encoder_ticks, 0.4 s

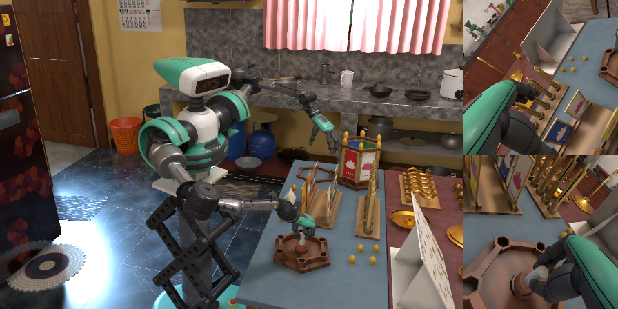R joints 76 27 -102 92 62 -30 23, 461 66 87, -3 11 -99, 56 82 7, 12, tips 16 33 125, 21 62 127, 4 58 125, -10 40 66, -21 39 60. L joints 57 111 -52 123 102 -50 1, 389 396 332, -1 -1 -100, -97 26 0, 96, tips 15 12 123, 21 -106 124, 4 -106 125, -13 -107 122, -28 -104 102. Torso joints 315. Base. Camera 982 -1200 1031, -51 76 -40, 84 55 -2
2908,2354,887,3092,2754,1704,2305,12,16,33,125,21,62,127,4,58,125,-10,40,66,-21,39,60,2695,3314,1462,3453,3211,1484,2063,96,15,12,123,21,-106,124,4,-106,125,-13,-107,122,-28,-104,102,315,0,0,2048

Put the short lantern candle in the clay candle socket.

2907,2354,887,3091,2753,1704,2305,11,16,33,125,21,62,127,4,58,125,-10,40,66,-21,39,59,2695,3314,1462,3452,3211,1484,2063,96,15,12,123,21,-106,124,4,-106,125,-13,-107,122,-28,-104,102,315,0,0,2048
